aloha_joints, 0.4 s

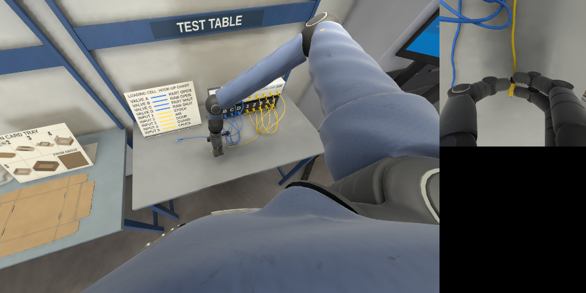R joints 91 32 -126 116 -56 -15 -13, 594 -142 44, 1 2 -100, -100 -3 -1, 3, tips 0 -15 160, 15 9 160, -15 12 161. Torso joints 898. Base. Head -17 57. Camera 125 -26 850, 51 -16 -85, -29 -96 0
[1.582, 0.555, -2.200, 2.019, -0.970, -0.257, -0.222, 0.02, 0.000, -0.015, 0.160, 0.015, 0.009, 0.160, -0.015, 0.012, 0.161, 0.898, 0.000, 0.000, 0.000, -0.299, 1.001]

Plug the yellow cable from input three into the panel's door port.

[1.552, 0.727, -2.192, 2.229, -1.032, -0.387, -0.206, 0.00, 0.000, 0.007, 0.143, 0.015, -0.008, 0.149, -0.015, -0.008, 0.149, 0.899, 0.000, 0.000, 0.000, -0.297, 1.000]
